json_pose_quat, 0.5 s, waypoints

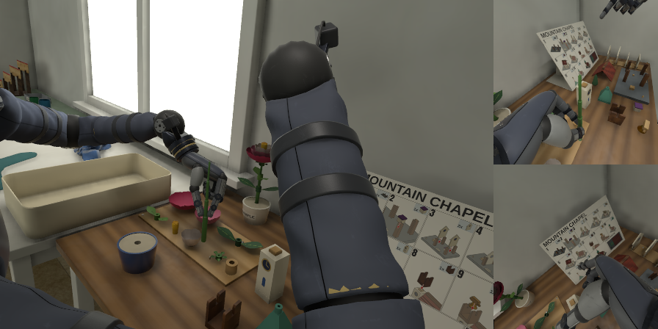R 553 -123 333, 25 74 -63, 78 -54 -32, 72, tips 15 -12 123, 15 106 124, 6 44 74, -10 40 67, -22 39 60. L 479 90 156, -25 -48 -84, -89 46 0, 0, tips 15 -36 124, 16 -55 126, 7 -44 66, -10 -41 59, -21 -40 53. Camera 200 -467 503, 52 78 -35, 85 -52 11
{"right": {"position": [0.553, -0.123, 0.333], "rotation": [0.320, -0.828, -0.358, -0.289], "gripper": 0.072, "thumb": [0.015, -0.012, 0.123], "index": [0.015, 0.106, 0.124], "middle": [0.006, 0.044, 0.074], "ring": [-0.010, 0.040, 0.067], "little": [-0.022, 0.039, 0.060]}, "left": {"position": [0.479, 0.090, 0.156], "rotation": [0.243, 0.497, -0.820, 0.146], "gripper": 0.000, "thumb": [0.015, -0.036, 0.124], "index": [0.016, -0.055, 0.126], "middle": [0.007, -0.044, 0.066], "ring": [-0.010, -0.041, 0.059], "little": [-0.021, -0.040, 0.053]}}

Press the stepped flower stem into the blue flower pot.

{"right": {"position": [0.553, -0.123, 0.332], "index": [0.016, 0.106, 0.124], "little": [-0.021, 0.038, 0.061]}, "left": {"position": [0.389, 0.155, 0.159], "rotation": [0.264, 0.365, -0.886, 0.106], "thumb": [0.016, -0.043, 0.122], "index": [0.017, -0.047, 0.123], "middle": [0.007, -0.044, 0.064], "ring": [-0.010, -0.041, 0.058], "little": [-0.021, -0.041, 0.053]}}
